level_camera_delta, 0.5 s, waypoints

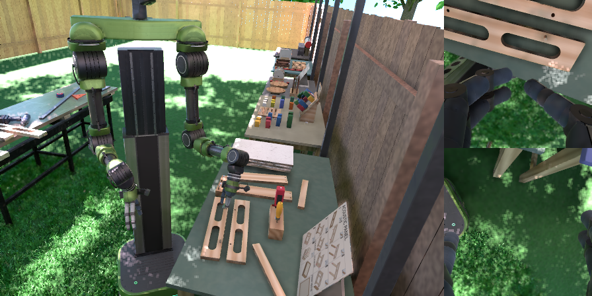R -322 879 993, 19 94 -29, 1 -29 -96, 126, tips 0 -75 146, 12 74 147, -12 74 147. L 61 855 1096, -20 97 17, -1 17 -99, 13, tips 0 15 145, 12 -15 147, -12 -14 146. Base. Camera 1867, 3 46 89, 100 -6 0

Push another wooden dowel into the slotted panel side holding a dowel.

R500499500 L517577693494502508499t500499500i500500500m500500500 B500500500
